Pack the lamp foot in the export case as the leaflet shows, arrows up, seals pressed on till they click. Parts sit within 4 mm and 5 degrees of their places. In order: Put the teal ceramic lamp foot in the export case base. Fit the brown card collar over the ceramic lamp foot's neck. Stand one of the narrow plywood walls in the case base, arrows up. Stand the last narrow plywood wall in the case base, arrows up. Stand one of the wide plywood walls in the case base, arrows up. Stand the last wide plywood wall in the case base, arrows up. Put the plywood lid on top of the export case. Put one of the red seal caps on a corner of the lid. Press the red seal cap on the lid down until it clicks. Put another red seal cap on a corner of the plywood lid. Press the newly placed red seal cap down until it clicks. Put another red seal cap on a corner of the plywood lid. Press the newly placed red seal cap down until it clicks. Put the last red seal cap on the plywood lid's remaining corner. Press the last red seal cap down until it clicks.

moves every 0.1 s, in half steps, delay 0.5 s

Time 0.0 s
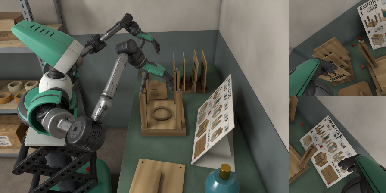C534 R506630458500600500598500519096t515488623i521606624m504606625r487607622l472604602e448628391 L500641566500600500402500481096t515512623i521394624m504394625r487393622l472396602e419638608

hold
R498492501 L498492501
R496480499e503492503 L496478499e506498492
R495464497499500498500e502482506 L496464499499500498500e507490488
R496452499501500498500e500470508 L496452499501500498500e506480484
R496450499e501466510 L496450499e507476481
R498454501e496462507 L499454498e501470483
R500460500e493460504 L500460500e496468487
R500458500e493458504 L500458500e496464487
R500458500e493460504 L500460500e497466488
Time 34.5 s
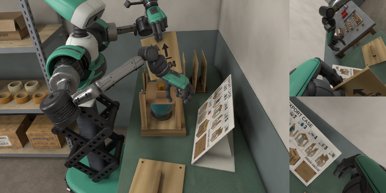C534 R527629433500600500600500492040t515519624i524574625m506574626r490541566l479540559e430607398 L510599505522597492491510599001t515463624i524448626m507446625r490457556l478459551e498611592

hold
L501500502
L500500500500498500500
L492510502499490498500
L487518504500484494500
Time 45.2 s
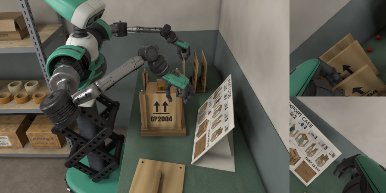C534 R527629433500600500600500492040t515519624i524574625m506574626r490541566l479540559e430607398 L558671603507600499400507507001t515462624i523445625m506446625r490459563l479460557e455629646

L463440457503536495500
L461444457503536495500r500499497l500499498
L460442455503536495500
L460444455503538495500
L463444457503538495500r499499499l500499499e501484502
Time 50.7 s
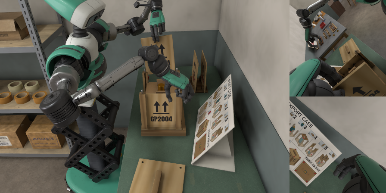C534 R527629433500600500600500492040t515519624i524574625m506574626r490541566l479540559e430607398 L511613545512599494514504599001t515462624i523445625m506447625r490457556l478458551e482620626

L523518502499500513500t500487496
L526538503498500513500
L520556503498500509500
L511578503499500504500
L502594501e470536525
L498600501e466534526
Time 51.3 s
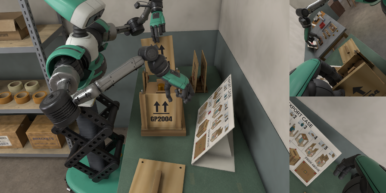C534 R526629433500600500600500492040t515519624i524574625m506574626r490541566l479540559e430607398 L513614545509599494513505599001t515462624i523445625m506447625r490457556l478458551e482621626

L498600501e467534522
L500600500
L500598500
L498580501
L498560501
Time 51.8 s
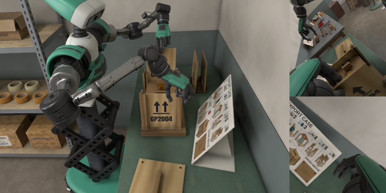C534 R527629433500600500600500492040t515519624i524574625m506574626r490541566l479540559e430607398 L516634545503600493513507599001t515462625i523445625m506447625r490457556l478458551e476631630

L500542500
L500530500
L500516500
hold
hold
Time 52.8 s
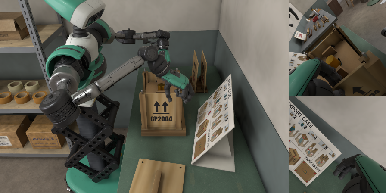C534 R526629433500600500600500492040t515519624i524574625m506574626r490541566l479540559e430607398 L517665546503600493513507599001t515462625i523445625m506447625r490457556l478458551e468640633

L498476501t500502500i500498500m500498500
L503460503500498500500t500502500i500498500m500498500
L519452517500484500500t500505500i500494500m500494500r500501501l500501501
L539452535500470500500t500510500i500489500m500489500r500501502l500500503
L557464553500456500500m500489500r500501505l500501504
L566478564498448501500r500501504l501502506
L571486567499446502500r500501507l501502503e478476525
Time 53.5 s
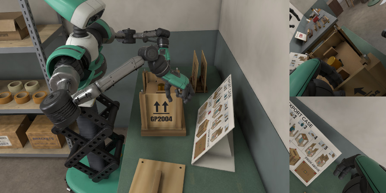C534 R527629433500600500600500492040t515519624i524574625m506574626r490541566l479540559e430607398 L517660546503600493513507599007t515465625i523443625m506444625r490457556l478458551e469638633

L574492568500446500500l500501502
L571496565500448500500r500501504l500500502
L568500564500448500500r500500502
L568502562500446500500
L565506560500446500500
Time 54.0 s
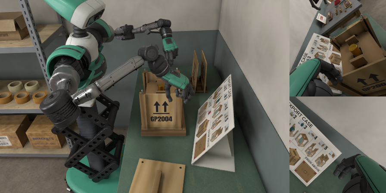C534 R527629433500600500600500492040t515519624i524574625m506574626r490541566l479540559e430607398 L532652560504600493472508596028t515474625i523432625m506432625r490459561l478460557e465632639

L565510560500446500500l501501501
L568514562500444500500
L570514563500444500500
L572514565502444499500
L570514563502446499500
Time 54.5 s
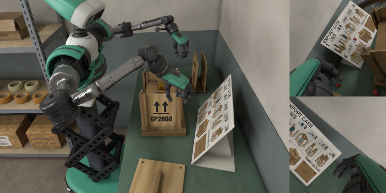C534 R527629433500600500600500492040t515519624i524574625m506574626r490541566l479540559e430607398 L551652578506600495429507570028t515475625i523432625m506431625r490460566l478460559e464630641

L565516559500448500500
L547518543500462500500
L527520523501480498500
L510512507503492497500
hold
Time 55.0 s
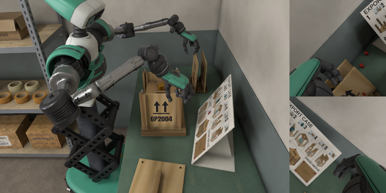C534 R527629433500600500600500492040t515519624i524574625m506574626r490541566l479540559e430607398 L570656596506600498403507525028t515475625i523432625m506431625r490460566l479461560e468630637

L499500498500500500500
hold
hold
L499510498t500496500i500503500m501503500
L499524498500502500500t500493500i500505500m501505500
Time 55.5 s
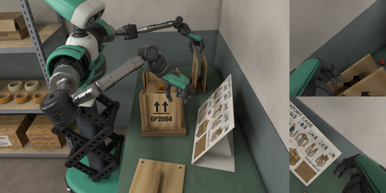C534 R527629433500600500600500492040t515519624i524574625m506574626r490541566l479540559e430607398 L577659602507600500400507506028t515475625i523432625m506431625r490460566l479461560e472632634

L499536498i500505500m500505500
L499544498t500494500i500505500m500505500
L499540498t500494500i500505500m500505500e496506501
L500528500t500494500i500505500m500505500
L500512500t500494500i500506500m500505500
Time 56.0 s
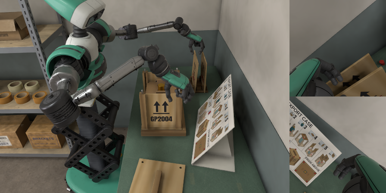C534 R527629433500600500600500492040t515519624i524574625m506574626r490541566l479540559e430607398 L577662602507600499400507507023t515472625i523434626m507434625r490460566l479461560e471632634

Lt500494500i500506500m500505500
Lt500494500i500506500m500505500
Lt500497499i500502499m500501499
Lt501491497i499504498m500503498l500500499
Lt501485494i499506497m499505497r500500497l500500497
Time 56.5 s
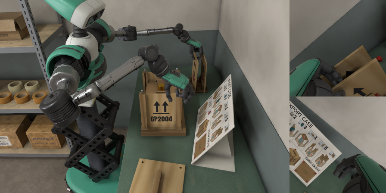C534 R527629433500600500600500492040t515519624i524574625m506574626r490541566l479540559e430607398 L577670601507600499400507507006t515463625i524442626m506442625r490460566l479461560e470634634

Lt502482493i498508497m499507497l501500497
Lt501484494r500500497
Li498509497r500500497l501499497
hold
Lr500500497
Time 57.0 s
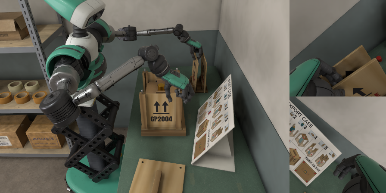C534 R527629433500600500600500492040t515519624i524574625m506574626r490541566l479540559e430607398 L577670601507600499400507507002t515460625i524444626m507443625r490460565l479461559e470634634

Lr500500497l500500498
hold
Lr500499497l500500498
hold
hold
L498476501r500499499l500499499
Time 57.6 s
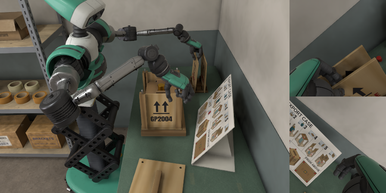C534 R527629433500600500600500492040t515519624i524574625m506574626r490541566l479540559e430607398 L577670601507600499400507507001t515460625i524444626m506444625r490460560l479460554e470634634

L498454501
L490428493
L480412481r499499499l500499499
L472404475498500501500
L467404472496500501500
L467406470496500501500
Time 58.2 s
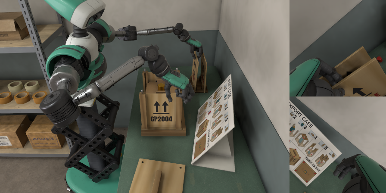C534 R527629433500600500600500492040t515519624i524574625m506574626r490541566l479540559e430607398 L577666602507600499400507507001t515460625i524444626m506444625r490458557l478459551e471633634

L467406470496500501500e510470499
L466406468496502501500e513468496
L464406469496500501500e516470491
L464408469496500501500e518470489
L464408469496500501500
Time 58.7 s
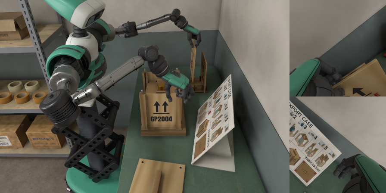C534 R527629433500600500600500492040t515519624i524574625m506574626r490541566l479540559e430607398 L570641595507600497400507506001t515460625i524444626m506444625r490458556l478458551e472627635

L461410465496500501500
L457414460496500501500
L449424454496500501500
L442432450496500501500
L436442443496500501500e514470484
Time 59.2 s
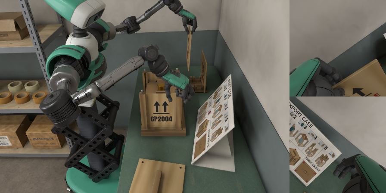C534 R527629433500600500600500492040t515519624i524574625m506574626r490541566l479540559e430607398 L560616586507600494400507506001t515460625i524444626m506444625r490458556l478458550e476618633

L431454441496500501500e504458493
L428466437496500501500e491448505
L425476434496500501500e486446508
L423488433496500501500e488450503
L423496433496500501500t503484494r500499500e491456496
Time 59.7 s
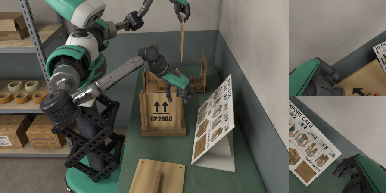C534 R527629433500600500600500492040t515519624i524574625m506574626r490541566l479540559e430607398 L546596573507599490400507506001t515460625i524444626m506444625r490458556l478458550e481610628

L425496432496500501500e496460493
L425500432494500502500e498456484
L425498432e497452482
L423500433496500501500e498450478
L423504433494500502500e498450471
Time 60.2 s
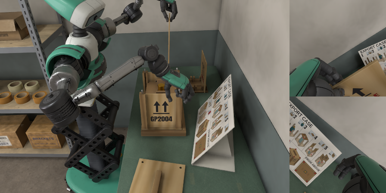C534 R526629433500600500600500492040t515519624i524574625m506574626r490541566l479540559e430607398 L525591555507599488400508505001t515460625i524444626m506444625r490457556l478458550e479597628

L425510434e498452471
L430526437496502501500e505464465
L439538445496500501500
L461542465497500503500
L484536486
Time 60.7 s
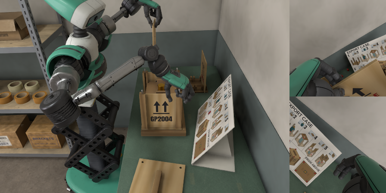C534 R527629433500600500600500492040t515519624i524574625m506574626r490541566l479540559e430607398 L504592536507599484400508505001t515460625i524444626m506444625r490457556l478458550e478584623

L495522497
hold
hold
hold
L500496494506500498500e497486490
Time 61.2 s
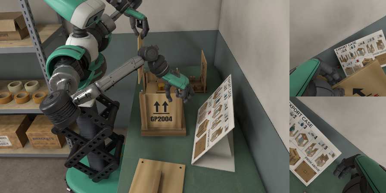C534 R526629433500600500600500492040t515519624i524574625m506574626r490541566l479540559e430607398 L491602524506598482400507505001t515460625i524444626m506444625r490457556l478458550e480579615

L499492488512500497500t502485494i498509496e495470476
L498492480520498496500e490450457
L496492472528498496500e485438442
L495496468532498495500e481438435
L496500470530498496500e478444438
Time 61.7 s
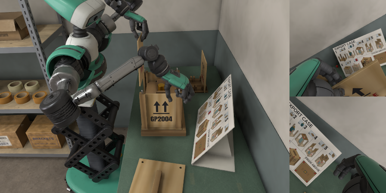C534 R527629433500600500600500492040t515519624i524574625m506574626r490541566l479540559e430607398 L491602523506598483400507505001t515460625i524444626m506444625r490457556l478458550e480578615

L498504478522500496500e480460452
L499502488513500496500e483474469
L499502496508500498500e491488484
L500498500502500499500e496496495
L500498500
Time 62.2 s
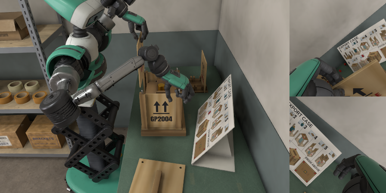C534 R526629433500600500600500492040t515519624i524574625m506574626r490541566l479540559e430607398 L490602517509599508401509505001t515461625i524445625m506444625r490457556l478458550e477563599

hold
hold
hold
L499508498506496500500e496492485
L501516496513494501500e490484474
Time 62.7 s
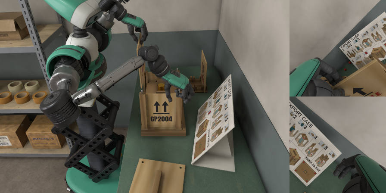C534 R527629433500600500600500492040t515519624i524574625m506574626r490541566l479540559e430607398 L490602516511598515401510506001t515461625i524445625m506444625r490457556l478458550e474560595

L501516496e488484480
L499516498504498501500e490490493
L499518498e496496495
L501516496
L502508493496500499500
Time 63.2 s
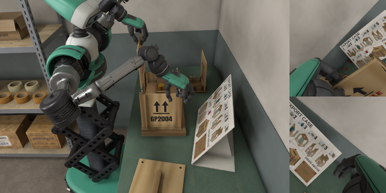C534 R527629433500600500600500492040t515519624i524574625m506574626r490541566l479540559e430607398 L491604516510597520401509504001t515461625i524445625m506444625r490457556l478458550e473558592

L504502491
L509498493496500501500
L513498496
L516498499498500501500
L515500500498500499500
